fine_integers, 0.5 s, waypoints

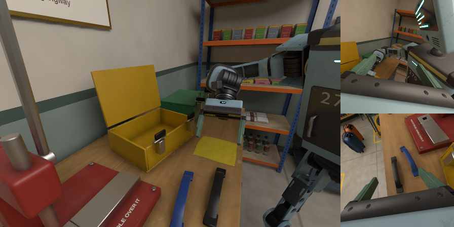R 480 -132 146, 51 53 -68, 68 -73 -5, 110. L 349 85 474, -41 -91 -7, -91 42 -5, 110. Camera 748 196 390, -31 -87 -38, -94 34 -2
47998,-13160,14565,-24318,-9360,-10389,11000,34912,8515,47428,8976,-14673,9011,11000

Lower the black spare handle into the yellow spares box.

47469,-13347,10868,-24735,-10053,-9950,11000,34910,8513,47434,8968,-14675,9011,11000
